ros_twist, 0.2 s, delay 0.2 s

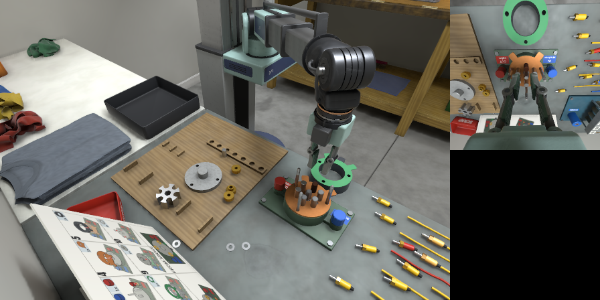R 617 -544 142, 0 0 -100, 100 2 0, 21. Camera 762 -977 581, -53 51 -68, 73 68 -6

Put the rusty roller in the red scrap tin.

twist: {linear: {x: 0.000, y: 0.000, z: 0.000}, angular: {x: 0.00, y: 0.00, z: 0.00}}
gripper: {position: 0.018}
